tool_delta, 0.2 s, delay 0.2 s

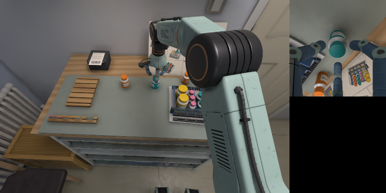R 61 552 536, 0 100 0, -1 0 100, 52, tips 0 -34 147, 29 17 147, -29 17 146. Base. Head 3 54. Camera 1512, 0 81 59, 100 0 0

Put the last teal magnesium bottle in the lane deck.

R499500513500500500501t500500500i500500500m500500500 B500500500
